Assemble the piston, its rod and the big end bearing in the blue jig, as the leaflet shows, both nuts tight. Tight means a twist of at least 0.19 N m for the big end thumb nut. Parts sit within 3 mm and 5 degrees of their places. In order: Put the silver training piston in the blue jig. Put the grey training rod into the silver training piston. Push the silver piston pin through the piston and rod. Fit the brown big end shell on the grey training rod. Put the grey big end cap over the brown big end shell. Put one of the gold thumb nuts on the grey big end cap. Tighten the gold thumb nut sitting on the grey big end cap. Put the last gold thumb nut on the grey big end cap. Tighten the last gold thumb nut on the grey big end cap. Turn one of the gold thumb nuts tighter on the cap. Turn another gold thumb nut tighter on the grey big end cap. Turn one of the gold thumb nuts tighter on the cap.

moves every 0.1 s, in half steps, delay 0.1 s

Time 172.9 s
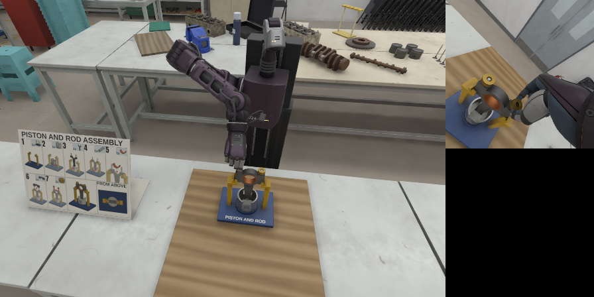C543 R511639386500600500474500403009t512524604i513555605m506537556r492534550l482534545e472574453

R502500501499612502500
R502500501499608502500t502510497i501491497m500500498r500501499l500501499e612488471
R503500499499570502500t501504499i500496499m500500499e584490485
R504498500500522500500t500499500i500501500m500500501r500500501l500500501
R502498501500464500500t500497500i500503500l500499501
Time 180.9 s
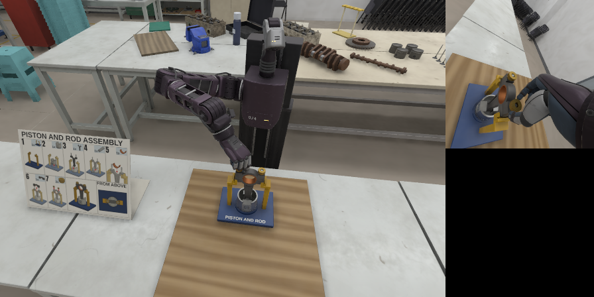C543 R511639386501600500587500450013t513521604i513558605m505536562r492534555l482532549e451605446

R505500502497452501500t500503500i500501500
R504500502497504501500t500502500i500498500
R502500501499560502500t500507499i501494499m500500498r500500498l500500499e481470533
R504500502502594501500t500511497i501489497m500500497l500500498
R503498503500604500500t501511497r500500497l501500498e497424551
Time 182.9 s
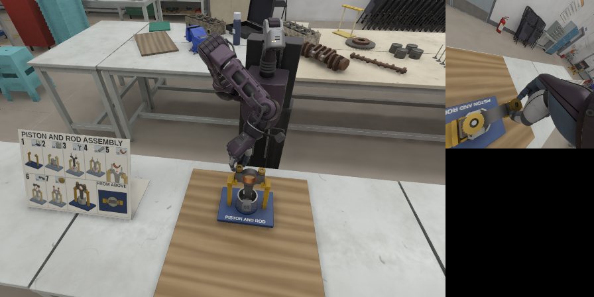C543 R511639386501600499413500451013t511521604i512558605m506537555r492534550l482534545e492571448

R502500501500488500500t501499500m500500504r500500502l500499502
R503498499500450500500t501499500
R503498499502410501500
R501498503500394500500t500499500m500500502r500500502l500500501e389526523
R499498502500390500500l501500501
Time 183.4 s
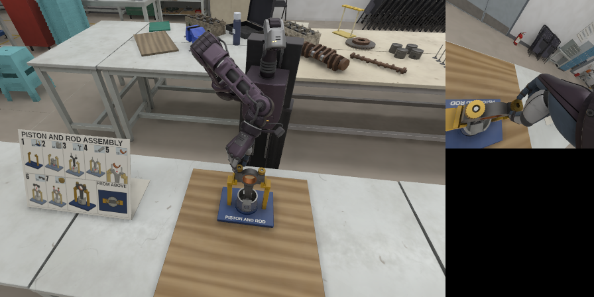C543 R512639385500600501436501424014t512520604i512558605m506536558r492534552l482533547e483572451

R500500500500390500500m500500502r500500502l501500501
R502500501500390500500l500500501e408560516
R502500501498394499500i500501500m500500502r500500502l500500502
R503498499499394497500
R501500498501394498500m499500502
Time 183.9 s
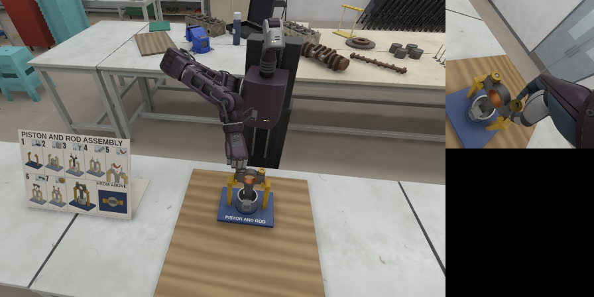C543 R511639386499600500530500405015t512520604i512559605m506536561r492534554l482533548e456586454

R501500498500394500500t500504500i500496500l500500501
R502500501500392500500e503568453
R504500502500394500500t500504500i500496500
R504500502498432499500t500499500
R504500502498484499500t501503499i501496499m500501500
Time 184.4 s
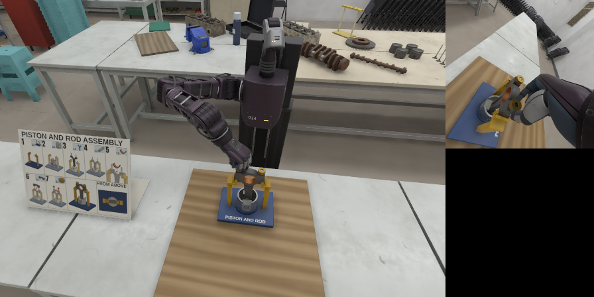C543 R511639386500600500596500472011t512522604i513557605m505536562r492534556l482532550e453606444

R504500502499540502500t501508498i501492498m500500498r500500498l500501498
R502500501501584503500t501512497i501489497m500500497l501500498e477452547
R501498503500606500500r500500497l501500498
R503498503500608500500t502511497m500500497l501500498
R504500502500606500500i502490497r500500498e535408535
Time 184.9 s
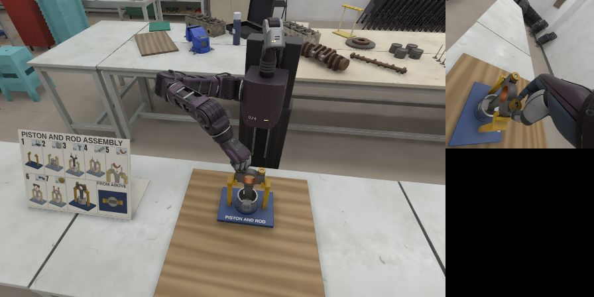C543 R511639386500600501570501428009t512524604i513555605m505536560r492533553l483533548e451595452

R504500502499606502500m500500497r500500498l500500498
R504498502499608502500r500500498l500500498
R504498502499608502500m500500497r500500498
R504498500499608502500e601444486
R504498500499610502500i501489497m500500498r500500498l500501498
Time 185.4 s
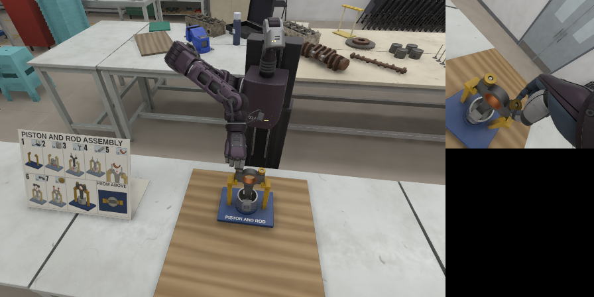C543 R511639386501600501479501402009t511524604i513555605m505536555r492533550l482533545e471575453

R504498500499610502500e610474470
R504500500499608502500t503509498i501491498m500501499
R504498500501572503500t501504499i500496499l500500501
R504498500501524503500t500499500i500501500m500500501r500500501
R502500501499466502500t500498500i500502500
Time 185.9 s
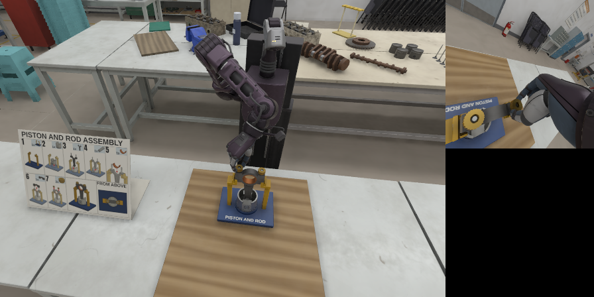C543 R511639386501600500414501448010t510523604i513556605m505537554r492533549l482534544e490572447

R502500501500420500500t501498500i501501500e433498527
R501498503502396501500l500499500
R501498503500390500500
R501500503500390500500e397542524
R502500501500390500500
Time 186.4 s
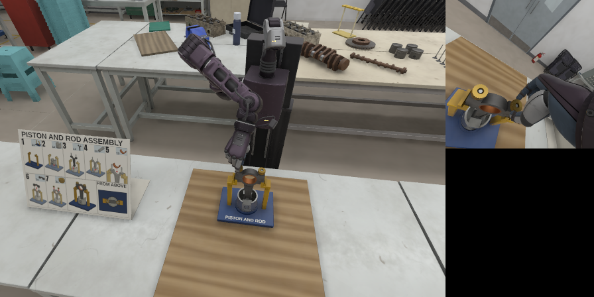C543 R511639386500600500477500403013t511521604i513557605m505537555r492533549l482533545e467577454

R503500499500394500500
R500500500500396500500
R500500500501394498500m500500501r500500501l501500501
R503500499500392500500t501501501i499499500m500500505r500500504l501500504
R503502499500390500500t501503501i499496500m500500507r499501506l500500505e497576453
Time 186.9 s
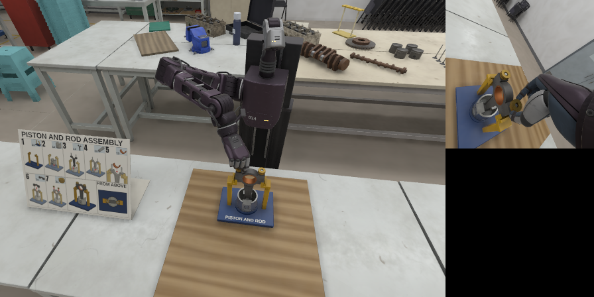C543 R511639386500600501561501420013t511521604i513557605m505537555r492533550l482533545e451594452

R502502501500390500500t501504500m500500506
R504500502498424499500t501505500i499500500
R504500502498472499500i501496499
R504500502499528502500t499508498i501492498m500500499r500500498l500500499e490482517
R504500502501578503500t500513496i502487496m500500497l501500498
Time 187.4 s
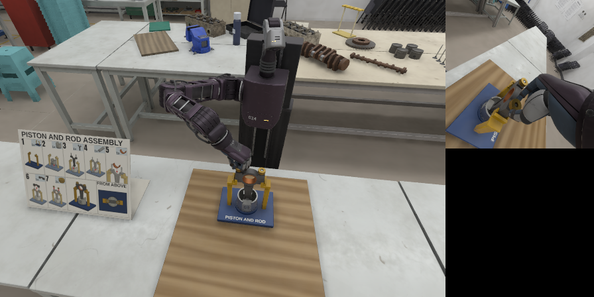C543 R511639386501600500598499482011t513523605i512556605m505536562r491534555l482533550e453607442

R504498502500604500500i502489497r500500498e484434556
R502498501498608499500t503513496i502488497m500500497r500500498l501501498
R504498502500608500500m500500497r500500498l501500498
R504498502500608500500r500500498l500500498
R504500502500606500500m500500497r500500498l500500498e576410512
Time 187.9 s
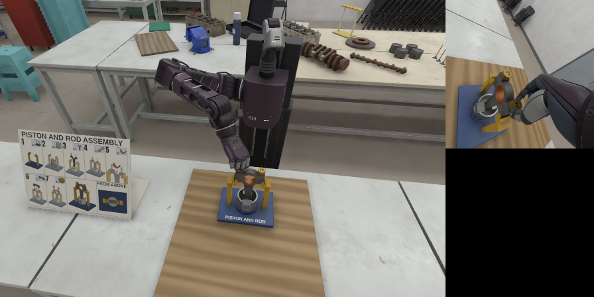C543 R511639386500600501541501409009t512524604i513555605m505536557r491534552l483533547e457585455

R504498502500608500500
R504498500500610500500t504512497m500500498r500500498l500501498
R504500500499612502500
R504498500499612502500i501488496m500501498r500501498l500501498
R504498500500612500500
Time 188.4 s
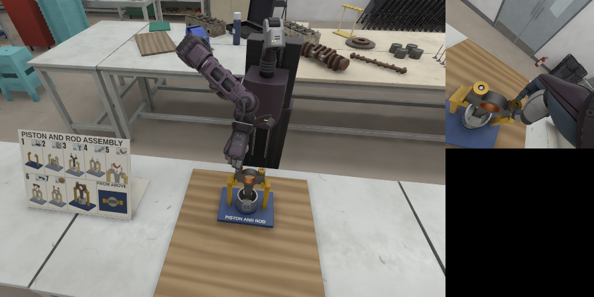C543 R511639386501600500455500411009t512524604i513555606m505536555r492534549l482534544e476572453

R504500500500580500500t502506499i501495499m500500499
Rt499500500i501501500m500499501r500499501l500500501
R505500502502506501500t500498500i501503500
Rt500496500i500504500
Rt501497500
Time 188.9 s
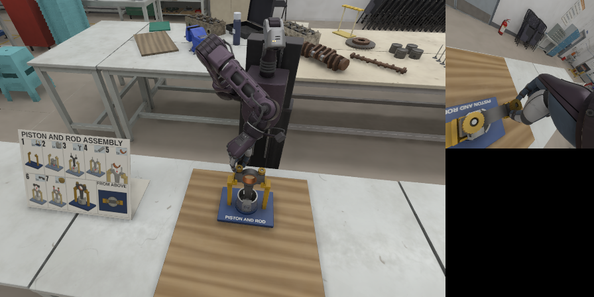C543 R511639386500600499414500448012t511522605i514556606m505536554r492534549l482534544e490572447

hold
R502498501m500500504r500500503l501499502
R502498501500472500500m500500505l501499503e481496513
R500500500501428498500i499500500m500500505r500499503l500499502
R499498502501400498500m500501504r500500502l500500501e408508533
